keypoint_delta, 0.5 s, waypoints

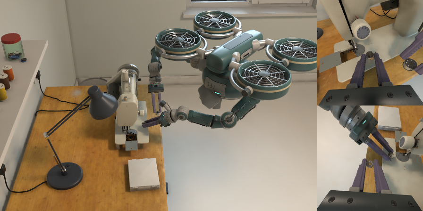R -5 1265 1684, 7 74 -66, -99 0 -11, 19. L -64 1308 1624, -81 52 27, 32 0 95, 23. Camera 1396, 0 59 81, 100 0 0

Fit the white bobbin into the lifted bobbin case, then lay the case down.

R498473451539501524581501514 L579465441529500536532500585
